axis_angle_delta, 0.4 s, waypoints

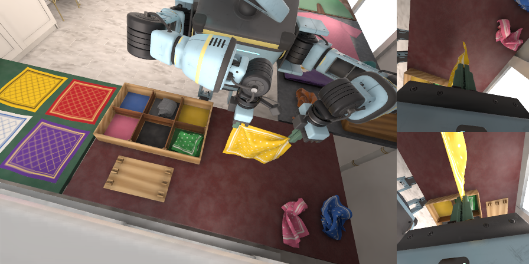R 417 53 290, -1 2 -100, 100 -1 -1, 2. L 418 254 284, 0 -1 -100, 98 19 0, 2. Base. Camera 785 -43 793, -51 -4 -86, -22 97 9

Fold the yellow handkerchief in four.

right position: 0.0 0.0 0.0; rotation: 0.74 0.67 0.05 0.2; gripper: 0.0
left position: 0.0 0.0 0.0; rotation: 0.00 0.00 -1.00 0.5; gripper: 0.0
base: 0.0 0.0 0.0
